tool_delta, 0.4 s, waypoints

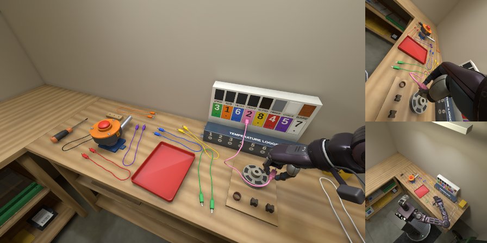R 237 362 218, 3 100 2, -74 0 67, 3, tips 13 29 104, 13 50 105, 6 38 53, -9 36 47, -18 35 42. Base. Head 11 40. Camera 552, 0 64 77, 100 0 0

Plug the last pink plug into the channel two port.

R481546514499491492497t501508498i501492498m500500500r500500500l500500500
